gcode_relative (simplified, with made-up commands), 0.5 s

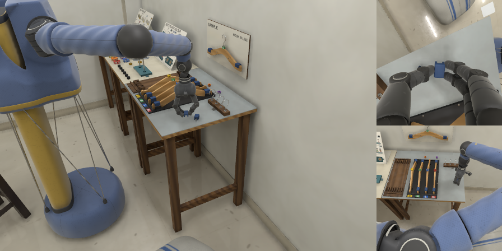R 651 -436 883, 0 0 -100, -90 43 0, 18, tips 0 -21 176, 15 21 178, -15 20 178. Base. Camera 151 -1672 1651, 32 78 -54, 91 -40 -4

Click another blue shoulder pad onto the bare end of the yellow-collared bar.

G91 G1 X-22.4 Y91.5 Z33.1 A-1.1 B0.3 C-13.4 S3.8
M100 (base) 0.0 0.1 0.0
